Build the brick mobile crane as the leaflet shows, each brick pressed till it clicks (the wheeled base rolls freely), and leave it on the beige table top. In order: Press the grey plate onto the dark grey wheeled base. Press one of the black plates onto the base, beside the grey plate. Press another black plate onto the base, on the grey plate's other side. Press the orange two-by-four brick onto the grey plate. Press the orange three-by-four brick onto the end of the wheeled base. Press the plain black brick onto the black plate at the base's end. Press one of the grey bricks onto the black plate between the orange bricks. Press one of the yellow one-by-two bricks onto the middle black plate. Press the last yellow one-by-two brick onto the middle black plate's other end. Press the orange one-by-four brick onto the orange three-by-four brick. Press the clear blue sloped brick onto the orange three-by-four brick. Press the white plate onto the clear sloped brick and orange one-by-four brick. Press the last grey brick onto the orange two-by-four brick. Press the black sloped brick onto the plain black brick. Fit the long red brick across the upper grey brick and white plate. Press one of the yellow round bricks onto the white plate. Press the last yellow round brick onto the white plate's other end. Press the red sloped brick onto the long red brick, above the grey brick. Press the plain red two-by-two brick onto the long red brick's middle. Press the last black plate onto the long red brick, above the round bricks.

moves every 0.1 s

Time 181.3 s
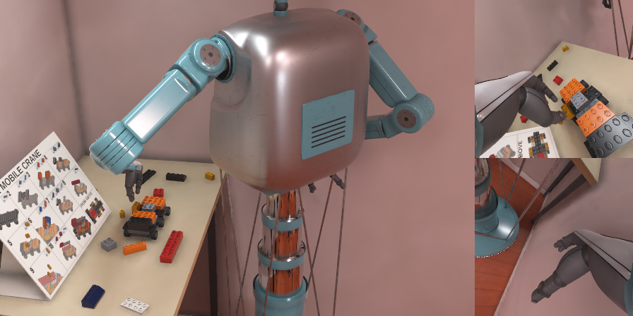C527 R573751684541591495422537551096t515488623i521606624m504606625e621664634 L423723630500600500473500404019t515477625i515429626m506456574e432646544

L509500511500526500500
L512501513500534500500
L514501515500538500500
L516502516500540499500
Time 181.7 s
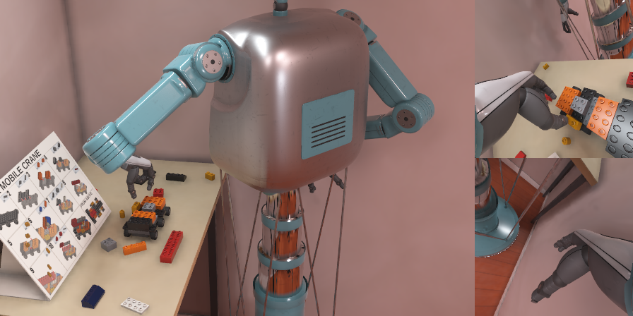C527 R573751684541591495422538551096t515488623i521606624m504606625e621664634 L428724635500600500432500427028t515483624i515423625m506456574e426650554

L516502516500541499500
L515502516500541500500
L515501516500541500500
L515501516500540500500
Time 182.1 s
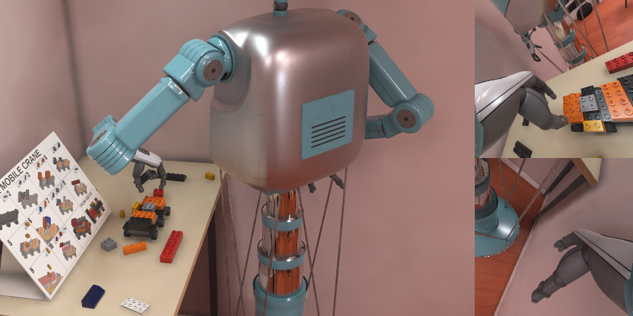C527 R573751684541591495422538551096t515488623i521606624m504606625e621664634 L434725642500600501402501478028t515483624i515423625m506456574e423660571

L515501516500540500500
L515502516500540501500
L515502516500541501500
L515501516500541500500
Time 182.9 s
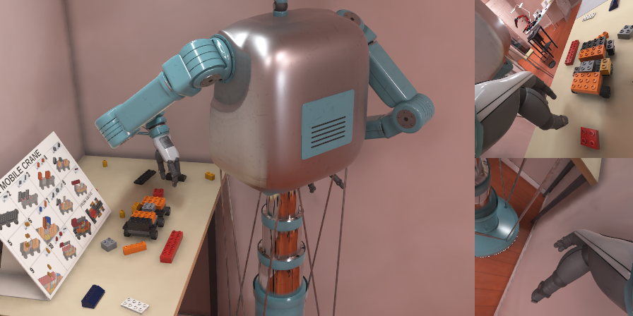C527 R573751684541591495422538551096t515488623i521606624m504606625e621664634 L446726656500600501442499581028t515483624i515423625m506456574e420661610

L515502515500540500500e504480548
L515502515500540500500e509481547
L515501516500540501500e513482545
L515502515500540501500e516483542
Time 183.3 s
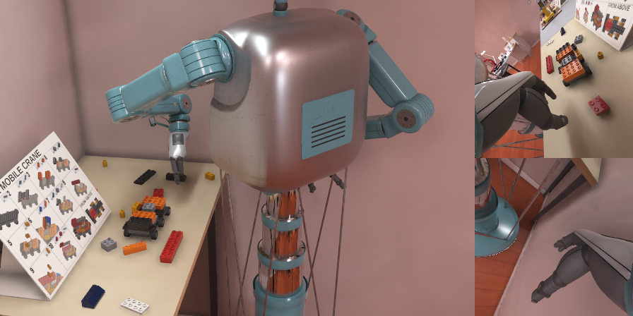C527 R573751684541591495422538551096t515488623i521606624m504606625e621664634 L452727663500600501496499600028t515483624i515423625m506456574e422654630

L515502515500540500500e518485537
L515501515500540500500
L515501516500541500500
L515502516500541500500
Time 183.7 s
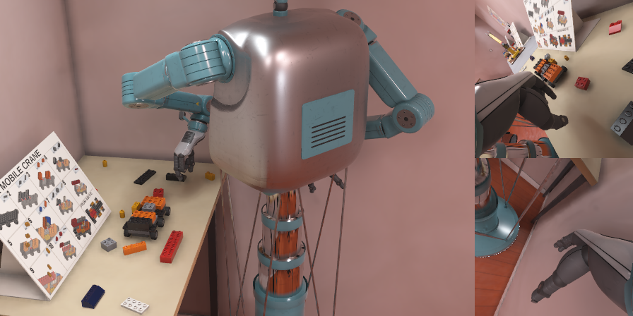C527 R573751684541591495422538551096t515488623i521606624m504606625e621664634 L457728669500600501546499589028t515483624i515423625m506456574e429649643

L515502516500540500500
L516502515500540501500
L516502516500540501500
L516502516500540500500e512495511
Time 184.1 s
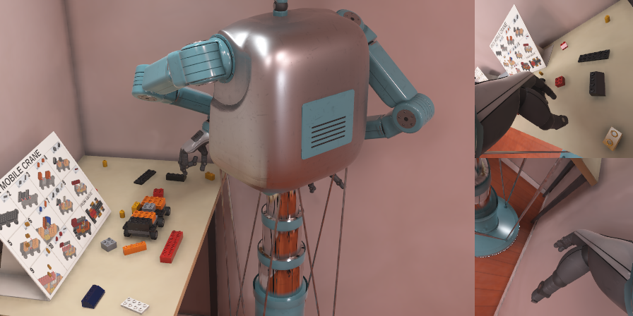C527 R573751684541591495422538551096t515488623i521606624m504606625e621664634 L464729677500600500591500542028t515483624i515423625m506456574e437646651

L514501515500540500500e508494509
L514502514500540500500
L513502513500541500500e502491506
L512502512500541500500e496496499
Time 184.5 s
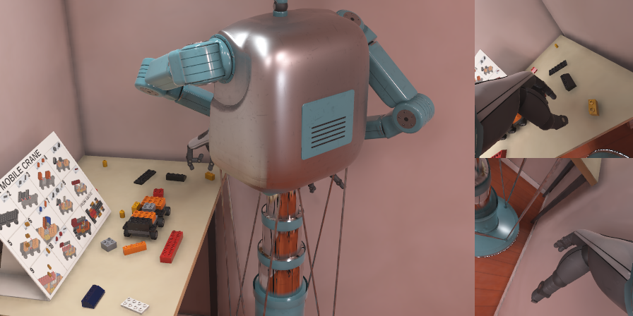C527 R573751684541591495422537551096t515488623i521606624m504606625e621664634 L469729683500600500599500484028t515483624i515423625m506456574e439643655

L511504512500540499500e491502493
L512506512500538499500e491503492
L510507510501531500500e491504492
L506508506501522500500e494503495
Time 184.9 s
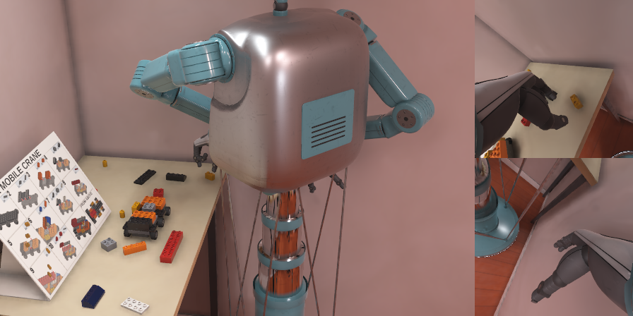C527 R573751684541591495422537551096t515488623i521606624m504606625e621664634 L473732688499600500579501439028t515483624i515423625m506456574e436644652

L502506502500511500500
hold
hold
L500500500500500499500
hold
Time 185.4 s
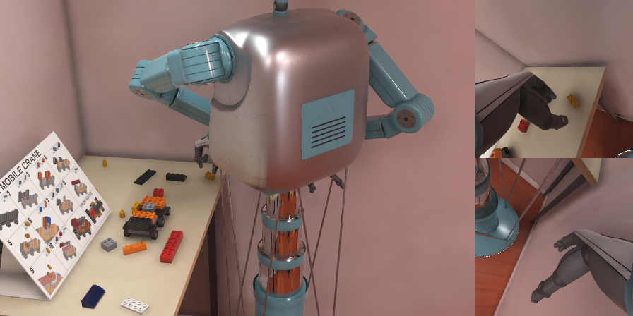C527 R573751684541591495422537551096t515488623i521606624m504606625e621664634 L474733688500600500575500434028t515483624i515423625m506456574e436644652

hold
hold
L501507508
L503514516
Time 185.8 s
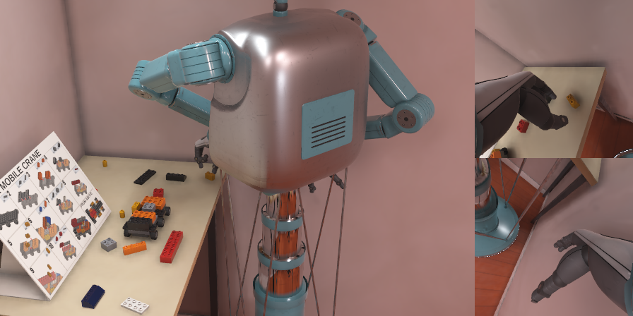C527 R573751684541591495422537551096t515488623i521606624m504606625e621664634 L474734689500600500575500434028t515483624i515423625m506456574e436645652

L504518517501499500500
L504518514
L502518507
L501515503
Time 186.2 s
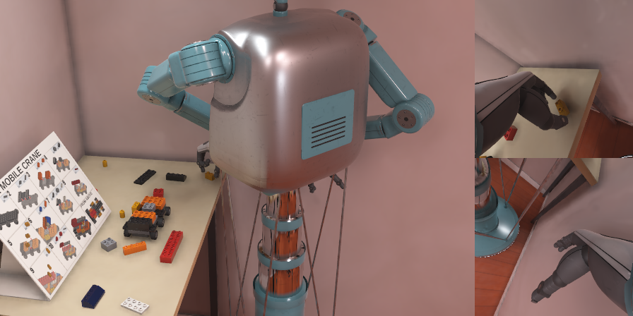C527 R573751684541591495422538551096t515488623i521606624m504606625e621664634 L475740695500600501576500435028t515483624i515423625m506456574e442650653

L500510500
hold
hold
hold
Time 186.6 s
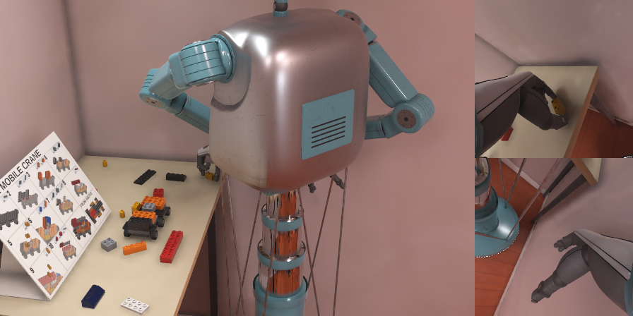C527 R573751684541591495422537551096t515488623i521606624m504606625e621664634 L475744695500600501576501435028t515483624i515423625m506456574e443651653

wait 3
Lt500494500i500505500
hold
Lt500494500i500505500
Lt500495500i500505500
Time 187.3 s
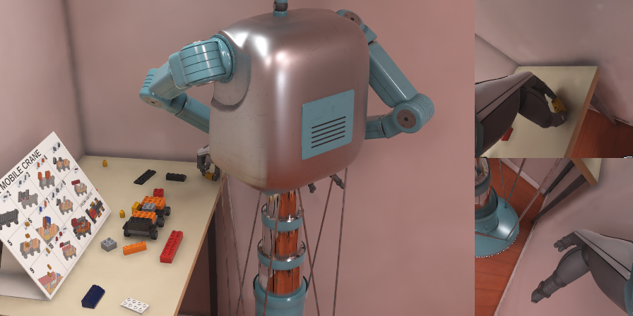C527 R573751684541591495422537551096t515488623i521606624m504606625e621664634 L475744695500600501576501435020t515477624i516428625m506456574e443651653

Lt500496500i500505500
Lt500496500i500505500
Lt500500499i500501500
Lt500493498i500507498m500500499
Lt501486496i502514496m500500497
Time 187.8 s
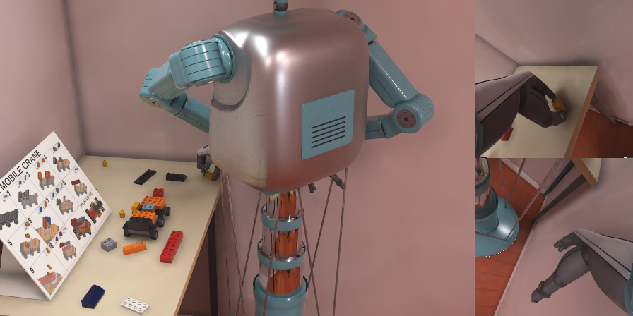C527 R573751684541591495422537551096t515488623i521606624m504606625e621664634 L475744695500600501576501435016t515475624i516431626m506456574e443651653

Lt501482495i502518494
Li502517495m500500497
Lm500500497
Lm500500497
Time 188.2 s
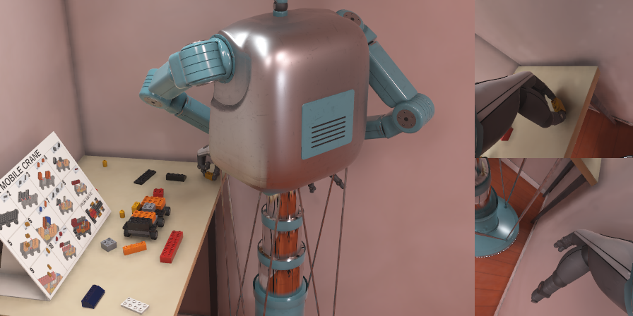C527 R573751684541591495422537551096t515488623i521606624m504606625e621664634 L475744695500600501576501435014t515474624i515433625m506456570e443651653

Lm500500497
L499494498
L497485494m500500497
L493481489500495500500
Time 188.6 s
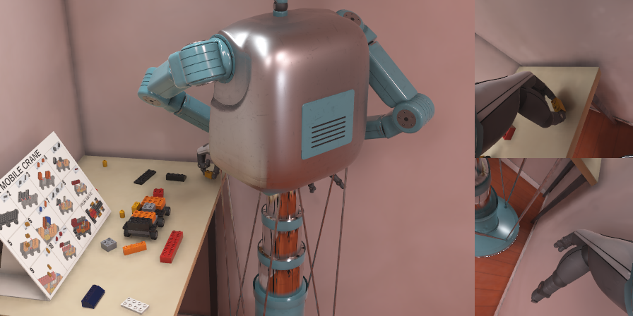C527 R573751684541591495422537551096t515488623i521606624m504606625e621664634 L475741694500600501576501435014t515474624i515433625m506456567e441649653

L490484483500486500500
L487489475500475500500m500500497
L483492467500467500500
L480493461499462500500
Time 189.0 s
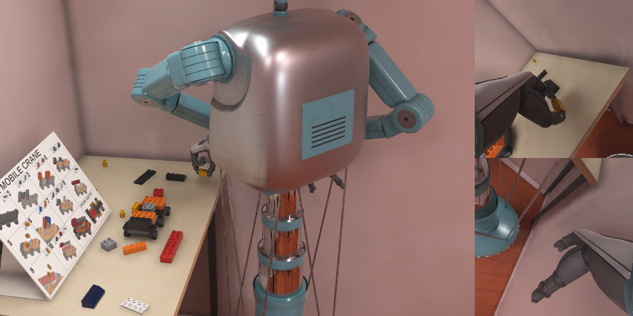C527 R573751684541591495422537551096t515488623i521606624m504606625e621664634 L470736684500600502592500462014t515474624i515433625m506456564e436650649

L478493457499461500500
L478493455499460501500e485508480
L477493455500460501500e484497487
L477493456500460500500e480494485
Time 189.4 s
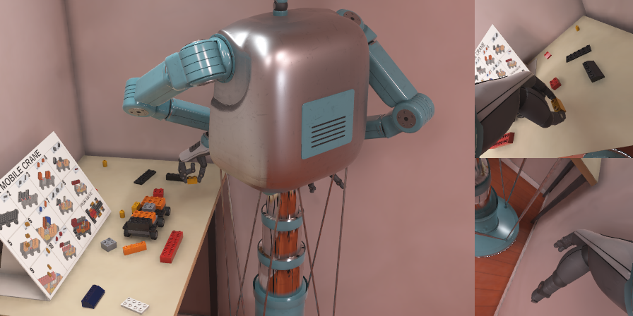C527 R573751684541591495422537551096t515488623i521606624m504606625e621664634 L462733667500600501599500511014t515474624i515433625m506456563e430653641

L476493456500461500500e476492482
L477493456499460500500e474493474
L477493456499460500500e473495466
L477493455499460500500
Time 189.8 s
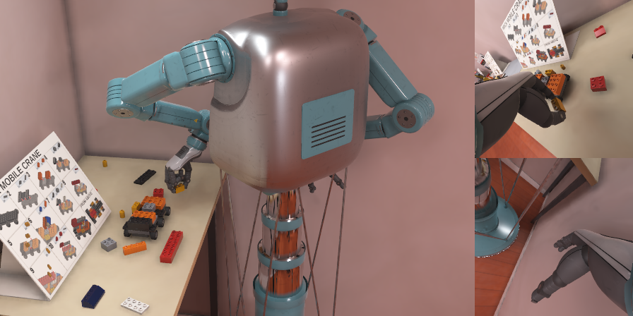C527 R573751684541591495422537551096t515488623i521606624m504606625e621664634 L452729646499600501573500568014t515474624i515433625m506456563e420650630

L477493456500461500500
L481494463500463500500
L486497473500466500500
L490501480499475500500
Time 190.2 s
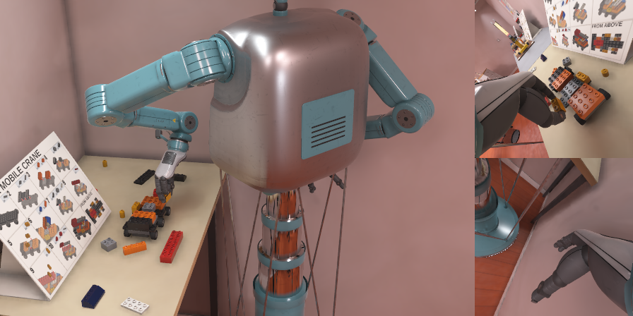C527 R573751684541591495422537551096t515488623i521606624m504606625e621664634 L446727632499600501534499594014t515474624i515433625m506456563e411647611

L491507483
L493508487
L496505493
hold
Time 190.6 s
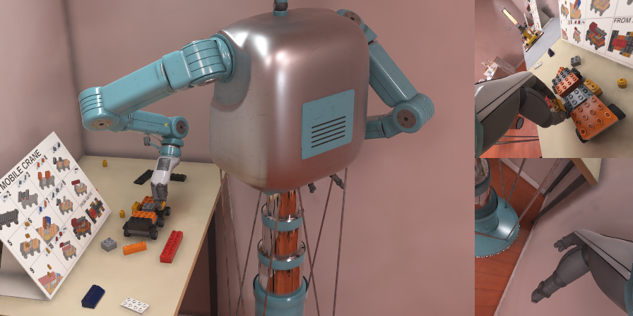C527 R573751684541591495422537551096t515488623i521606624m504606625e621664634 L443729625499600500518500598014t515474624i515433625m506456563e410647605

L500500500500500500500
hold
hold
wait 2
L501501501
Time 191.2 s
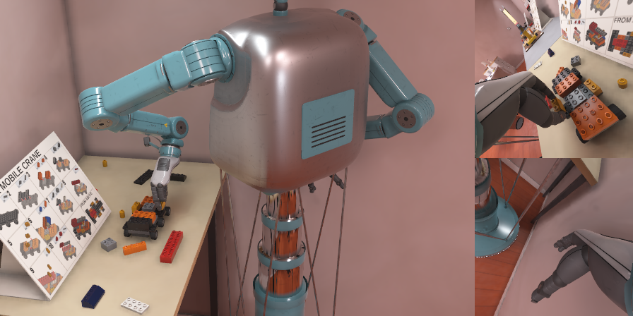C527 R573751684541591495422537551096t515488623i521606624m504606625e621664634 L443729625499600500518500598014t515474624i515433625m506456563e410647605

L501503501
L501507501
L500510500
L500508500
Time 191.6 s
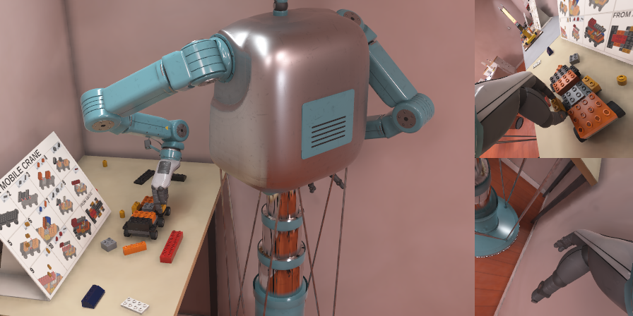C527 R573751684541591495422537551096t515488623i521606624m504606625e621664634 L443732625499600500518500598014t515474624i515433625m506456563e411648606

L500504501
hold
hold
L499500501
hold
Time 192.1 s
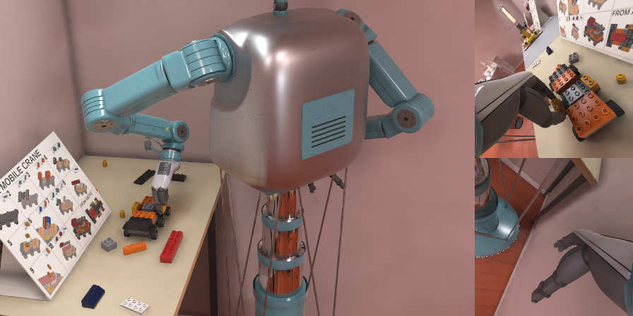C527 R573751684541591495422537551096t515488623i521606624m504606625e621664634 L443733626499600500518500598014t515474624i515433625m506456563e411649606

hold
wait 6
L500501500500501500500
L500502499
hold
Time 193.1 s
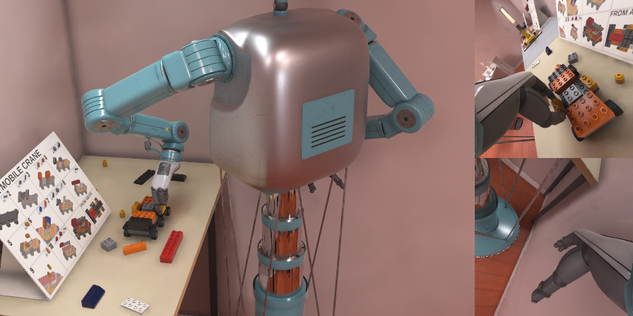C527 R573751684541591495422537551096t515488623i521606624m504606625e621664634 L443733626499600500519500598014t515474624i515433625m506456563e411649607

L500501500
L500501500
L501502500
L501504501
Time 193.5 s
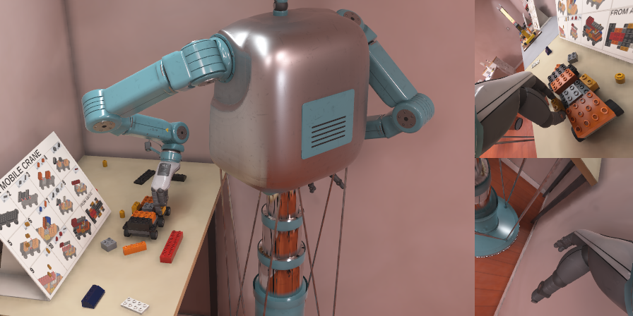C527 R573751684541591495422537551096t515488623i521606624m504606625e621664634 L443734626499600500519500598014t515474624i515433625m506456563e411649607

L500506502
L500506501
hold
L500502499
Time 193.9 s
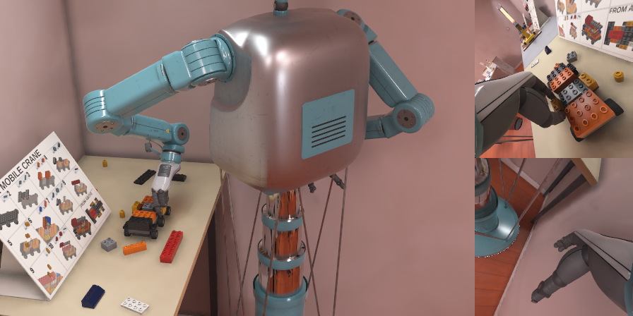C527 R573751684541591495422537551096t515488623i521606624m504606625e621664634 L443735626499600500519500598014t515474624i515433625m506456563e412650607

L500501498
hold
L500501499
hold
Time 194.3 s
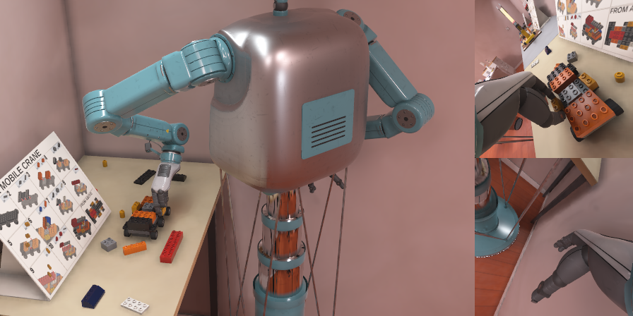C527 R573751684541591495422537551096t515488623i521606624m504606625e621664634 L443735626499600500519500598014t515474624i515433625m506456563e411650607

hold
hold
hold
hold
L500501501t500491498i501509498m500499500
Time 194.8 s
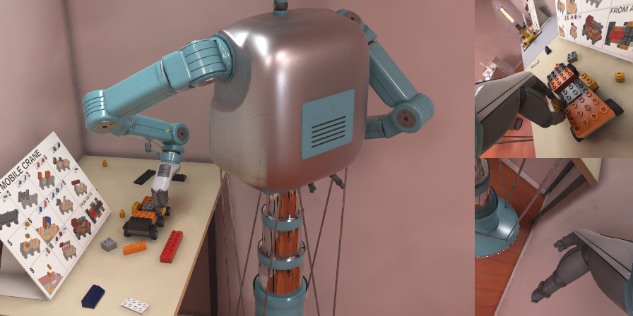C527 R573751684541591495422537551096t515488623i521606624m504606625e621664634 L443735626499600500519500598014t515474624i515433625m506456563e411650607

Lt500501500i500501500m500499500
Li500499500m500501500
L500500500t500501500i500498500m500501500
L500498500t500501500i500498500
